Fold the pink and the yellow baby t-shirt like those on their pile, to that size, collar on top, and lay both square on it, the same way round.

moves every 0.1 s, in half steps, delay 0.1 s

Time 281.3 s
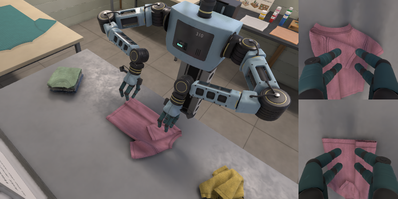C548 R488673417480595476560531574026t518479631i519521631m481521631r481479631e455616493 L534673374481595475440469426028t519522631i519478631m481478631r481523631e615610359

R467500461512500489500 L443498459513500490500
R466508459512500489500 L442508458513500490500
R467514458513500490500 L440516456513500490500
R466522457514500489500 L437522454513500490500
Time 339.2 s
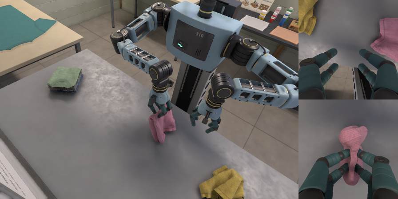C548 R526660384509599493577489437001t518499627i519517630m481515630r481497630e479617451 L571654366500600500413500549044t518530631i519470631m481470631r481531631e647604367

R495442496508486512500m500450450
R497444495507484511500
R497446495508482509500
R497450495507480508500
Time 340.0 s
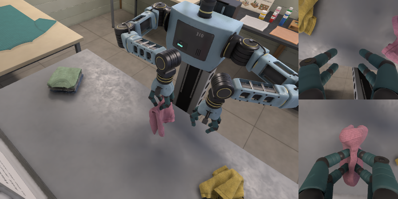C548 R525644382500600500587500451001t519499627i519517630m481515630r481497630e484605445 L571654366500600500413500549044t518530631i519470631m481470631r481531631e647604367

R464466512500464500500e479460516
R455468517500460500500e471466526
R448468522500458500500
R446472526502456501500
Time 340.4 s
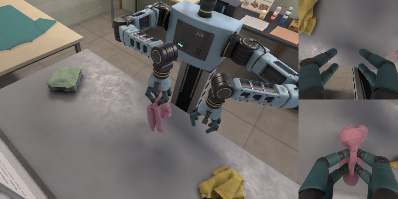C548 R520639383500600500594500467001t519499626i519517630m481515630r481497630e481599448 L571654366500600500413500549044t518530631i519470631m481470631r481531631e647604367

R445472527502458501500e467476535
R447476524502460501500e471470533
R453480523500464500500e472474531
R464486519500472500500
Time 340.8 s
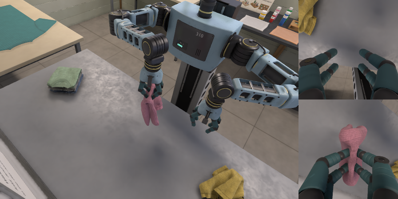C548 R512634387500600500599500488001t519499626i519517630m481515630r481497630e476595452 L571654366500600500413500549044t518530631i519470631m481470631r481531631e647605367

R472490516500480500500
hold
hold
hold
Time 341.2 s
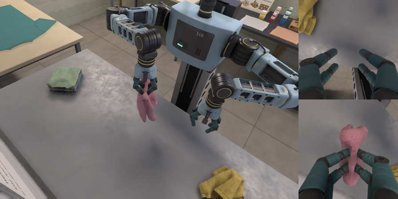C548 R507632389500600500600500501001t519499626i519517630m481515630r481497630e473593456 L571654366500600500413500549044t518530631i519470631m481470631r481531631e647604367

hold
R500500503
hold
R500500503500498500500
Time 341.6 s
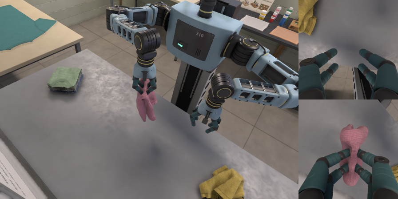C548 R506632389500600500600500501001t519499626i519517630m481515630r481497630e473593456 L571654366500600500413500549044t518530631i519470631m481470631r481531631e647604367

hold
hold
hold
hold
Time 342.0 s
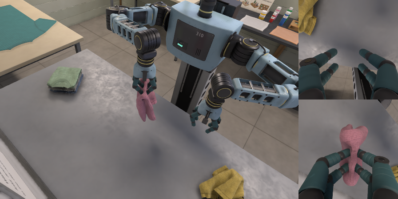C548 R506632389500600500600500502001t519499626i519517630m481515630r481497630e473593456 L571654366500600500413500549044t518530631i519470631m481470631r481531631e647604367

hold
R496500505499498502500
R492500507499496502500
R481500510499490504500
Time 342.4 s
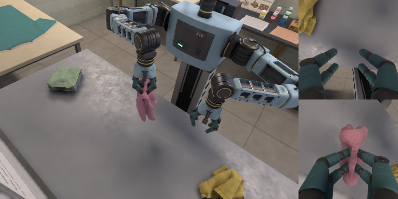C548 R506632389500600500600500502001t519499626i519517630m481515630r481497630e473593456 L571654366500600500413500549044t518530631i519470631m481470631r481531631e647604367

R472500516498486506500
R461500523498480509500
R450498527497476510500
R441498532497472513500
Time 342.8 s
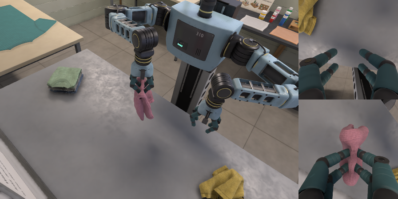C548 R502632391498600499600503508001t519500626i519517630m481515630r481497630e471593458 L571654366500600500413500549044t518530631i519470631m481470631r481531631e647604367

R434496534496468515500
R426496538496464515500
R420496541495462516500
R415496544495460516500
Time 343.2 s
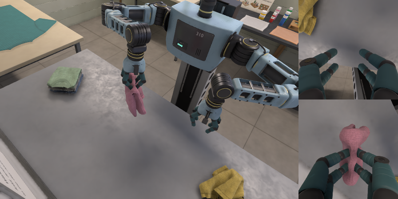C548 R493631395491600496597509523001t519500626i519517630m481515630r481497630e466593465 L571654366500600500413500549044t518530631i519470631m481470631r481531631e647604367

R411498546495458519500
R410496548495458519500
R410498548493458518500
R410496548492458519500
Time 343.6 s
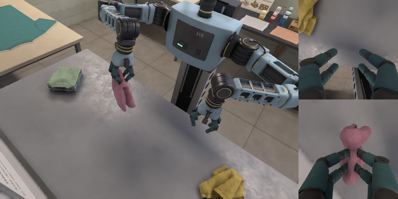C548 R479631401484598490589518543001t519500626i519517630m481515630r481497630e460593476 L571654366500600500413500549044t518530631i519470631m481470631r481531631e647604367

R408498547490458518500
R411498546490460518500
R414498546492462516500
R418498544492466516500
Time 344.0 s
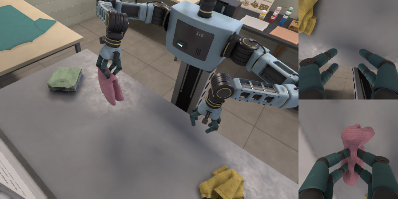C548 R465630407479596481575528559001t519500626i519517630m481515630r481497630e455595489 L571654366500600500413500549044t518530631i519470631m481470631r481531631e647604367

R422500542490468515500
R426500540489470514500
R429502540487472513500
R429502540486474511500t499529475
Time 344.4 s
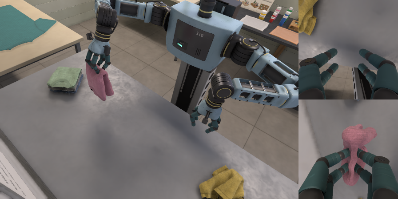C548 R453630413476593472562537570001t519500626i519517630m481515630r481497630e454597502 L571654366500600500413500549044t518530631i519470631m481470631r481531631e647604367

R426504540483474512500
R425506542481472510500
R422506542480472512500
R421508544480472512500
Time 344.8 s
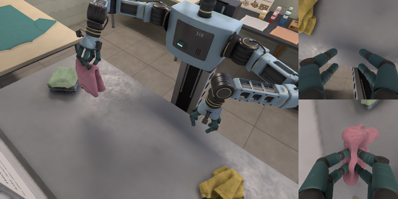C548 R441630418476589461549545574001t519500626i519517630m481515630r481497630e455600514 L571654366500600500413500549044t518530631i519470631m481470631r481531631e647604367

R421508544478472511500
R419510545478472511500
R419508545477472510500
R421510544477472510500
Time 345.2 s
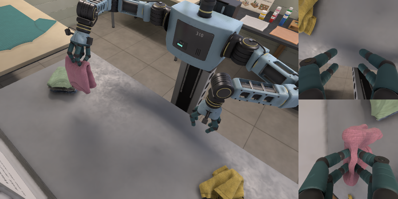C548 R429631424478583449536555575001t519500626i519517630m481515630r481497630e458602525 L571654366500600500413500549044t518530631i519470631m481470631r481531631e647604367

R421510544477474510500
R423510543477474510500
R426512540477476510500
R429510540477476510500
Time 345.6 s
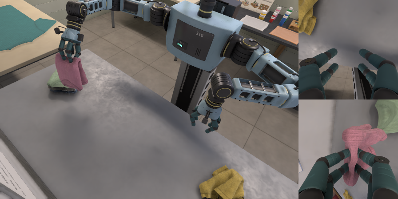C548 R417633430484576437523565572001t519499626i519517630m481515630r481497630e460603532 L571654366500600500413500549044t518530631i519470631m481470631r481531631e647604367

R433510538478478508500
R437510536480480509500
R442508533481482508500
R448508530482484506500
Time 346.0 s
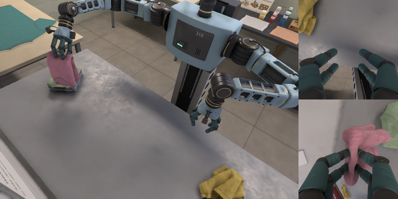C548 R407634435490567427513574566001t519499626i519516630m481515630r481497630e461604534 L571654366500600500413500549044t518530631i519470631m481470631r481531631e647604367

R454506525485484506500
R461506523486486504500
R468506518488488506500
R477506512
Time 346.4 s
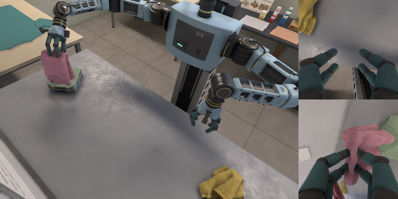C548 R399635439495561421505579561001t519499626i519516630m481515630r481497630e460605532 L571654366500600499413500549044t518530631i519470631m481470631r481531631e647604367

R484504510495496503500
R492502507496498502500
hold
hold
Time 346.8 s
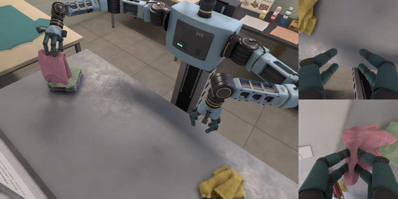C548 R396635441496558418502582558001t519499626i519516630m481515630r481497630e460606530 L571654366500600499413500549044t518530631i519470631m481470631r481531631e647604367

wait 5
R503500500
hold
hold
R503502497499498502500
R502506494496498502500
R503514487492498501500
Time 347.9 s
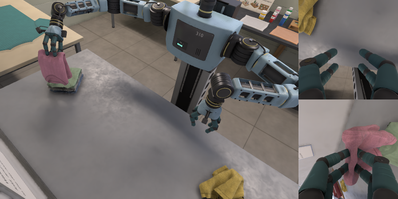C548 R396635440497557418502582557001t519499626i519516630m481515630r481497630e460606530 L571654366500600500413501549044t518530631i519470631m481470631r481531631e647604367

R502520481489500501500
R502526476486500501500
R503530471486500501500
R503534471484500500500
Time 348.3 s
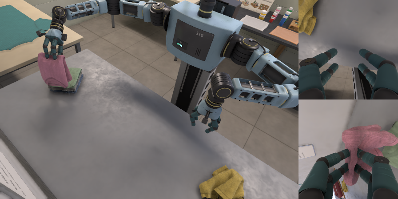C548 R396638437497553415502585553001t519499626i519516630m481515630r481497630e459607530 L571654366500600500413500549044t518530631i519470631m481470631r481531631e647604367

R503534471484500500500
R502532478486500501500
R501528486487500503500e495508491
R502524494
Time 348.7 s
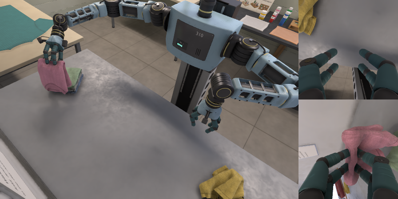C548 R396643433497546411502589546001t519499626i519516630m481515630r481497630e459609527 L571654366500600500413500549044t518530631i519470631m481470631r481531631e647604367

R502520501493500502500
R502518510
R503516515
R504514521497500500500
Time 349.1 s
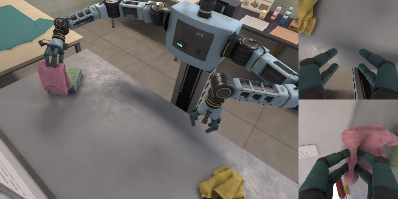C548 R396646433497543410501590543001t519499626i519516630m481515630r481497630e459610527 L571654366500600500413500549044t518530631i519470631m481470631r481531631e647604367

R504512524
R504508524
R503508525
R504506527
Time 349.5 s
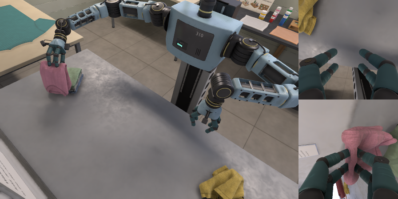C548 R396648436496543410501590543001t519499626i519516630m481515630r481497630e459610529 L571654366500600500413500549044t518530631i519470631m481470631r481531631e647604367

R503504528
R503504531
R502504532
R503504531
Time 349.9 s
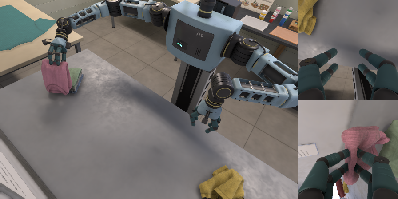C548 R396648440496543410501590543001t519499626i519516630m481515630r481497630e460610531 L571654366500600500413500549044t518530631i519470631m481470631r481531631e647604367

R503504531
R503506531
R504508529
R503512531
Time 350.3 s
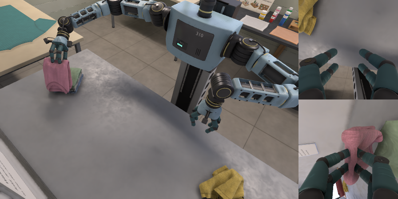C548 R396649445496542410501591542001t519499626i519516630m481515630r481497630e461609534 L571654366500600500413500549044t518530631i519470631m481470631r481531631e647604367

R503516531502500501500
R503518531
R503520531503500500500
R503520531
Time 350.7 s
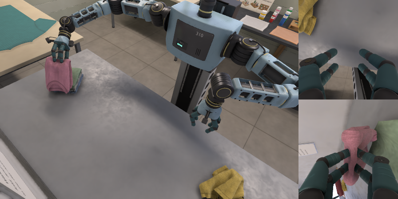C548 R397651449496543410501590543001t519499626i519516630m481515630r481497630e462608536 L571654366500600500413500549044t518530631i519470631m481470631r481531631e647604367

R502520530503500500500
R503518525
R504516521
R503514518502498501500
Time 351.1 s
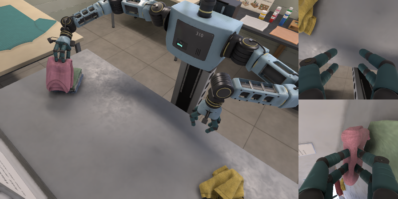C548 R397654454496544410502590544001t519499626i519516630m481515630r481497630e463608537 L571654366500600500413501549044t518530631i519470631m481470631r481531631e647604367

hold
R502506510502500501500
hold
hold
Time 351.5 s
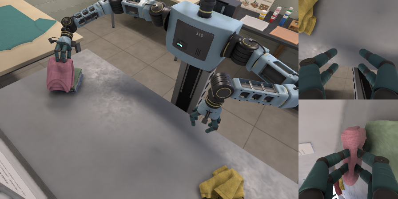C548 R397656455497545411501589545001t519499626i519516630m481515630r481497630e463608538 L571654366500600500413501549044t518530631i519470631m481470631r481531631e647604367

R502502501500500500500
hold
hold
hold
hold
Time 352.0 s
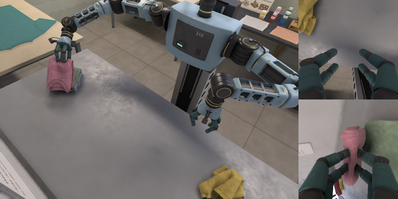C548 R397656456497546411502589546001t519499626i519516630m481515630r481497630e464608538 L571654366500600500413501549044t518530631i519470631m481470631r481531631e647604367

R502502504
R502506507
R503512513502500501500
R502518517
R502524523503500500500
R503528525503500500500
